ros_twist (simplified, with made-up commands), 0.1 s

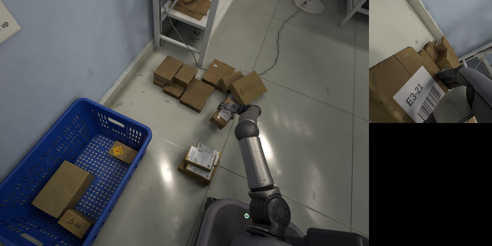R 269 -672 131, 14 -12 -98, 95 -26 17, 81, tips 13 -14 101, 17 91 102, 3 88 105, -11 92 100. Base. Camera 387 -18 1104, 8 -45 -89, -93 -35 10

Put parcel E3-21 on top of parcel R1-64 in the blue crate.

twist: {linear: {x: 0.148, y: -0.026, z: 0.070}, angular: {x: -0.43, y: -0.50, z: -0.20}}
gripper: {position: 0.076}
thumb: {thumb_x: 0.000, thumb_y: 0.000, thumb_z: 0.000}
index: {index_x: 0.000, index_y: 0.000, index_z: 0.000}
middle: {middle_x: 0.000, middle_y: 0.000, middle_z: 0.000}
ring: {ring_x: 0.000, ring_y: 0.000, ring_z: 0.000}
cmd_vel: {linear: {x: 0.000, y: 0.000}, angular: {z: 0.00}}
